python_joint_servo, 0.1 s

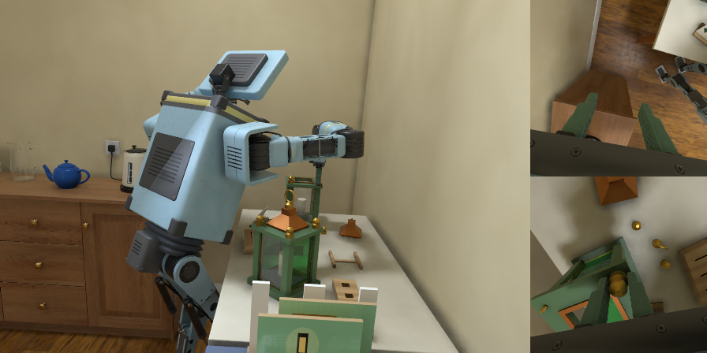R joints 117 30 -94 91 95 -88 118, 527 -139 218, 0 0 -100, -84 -54 0, 24. L joints 137 62 -90 93 -76 111 -11, 468 401 390, 0 0 -100, -70 -72 0, 55. Torso joints 447. Base. Camera -796 -1133 622, 69 69 -24, 71 -70 5
right.servo_j([2.049, 0.529, -1.642, 1.597, 1.654, -1.541, 2.062])
right.gripper.move(0.024)
left.servo_j([2.393, 1.084, -1.578, 1.621, -1.334, 1.941, -0.190])
left.gripper.move(0.055)
torso.move(0.447)
base.move(0.000, 0.000, 0.000)

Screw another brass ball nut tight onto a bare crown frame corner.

right.servo_j([2.056, 0.530, -1.653, 1.594, 1.659, -1.536, 2.519])
right.gripper.move(0.020)
left.servo_j([2.391, 1.084, -1.579, 1.621, -1.334, 1.939, -0.190])
